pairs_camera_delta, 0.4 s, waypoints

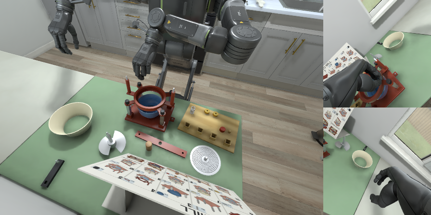R -397 -262 639, -3 65 76, -33 71 -62, 34, tips 15 22 124, 24 71 125, 7 71 125, -10 40 66, -22 39 60. L -88 -139 632, -6 69 72, 51 -60 61, 0, tips 15 -43 124, 24 -52 125, 6 -52 125, -10 -41 61, -21 -40 55. Base. Camera 562, 3 -65 -76

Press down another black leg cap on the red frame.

R: position x=+0 y=+0 z=+0 thumb thumb_x=+0 thumb_y=+0 thumb_z=+0 index index_x=+0 index_y=+0 index_z=+0 middle middle_x=+0 middle_y=+0 middle_z=+0 ring ring_x=+0 ring_y=+0 ring_z=+0 little little_x=+0 little_y=+1 little_z=+0 | L: position x=-15 y=+3 z=+11 rotation rx=-0.4 ry=+1.7 rz=+2.6 thumb thumb_x=+1 thumb_y=-4 thumb_z=-1 index index_x=-1 index_y=+1 index_z=+0 middle middle_x=+0 middle_y=+1 middle_z=+0 ring ring_x=+0 ring_y=+0 ring_z=+0 little little_x=+1 little_y=+0 little_z=+0 | base forward=+0 left=+0 turn_left=+0.0
